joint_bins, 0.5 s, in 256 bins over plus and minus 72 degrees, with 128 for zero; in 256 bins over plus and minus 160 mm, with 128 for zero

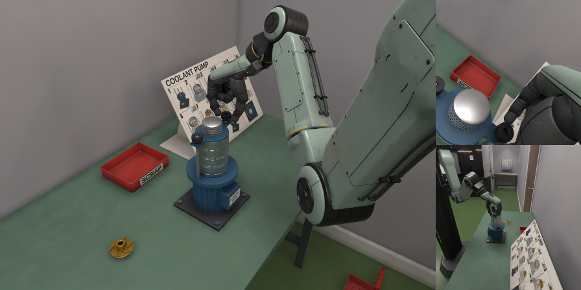R joints 41 13 115 25 -99 -34, 521 -245 269, 0 0 -100, 100 7 0, 18, tips 19 31 148, 20 82 150, 8 52 90, -13 49 79. Torso joints 755. Camera 85 327 678, 51 -63 -58, -77 -63 1

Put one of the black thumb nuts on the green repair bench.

128 128 128 128 128 128 19 128 130 128 128 125 128 128 128 128 128 128 128 128
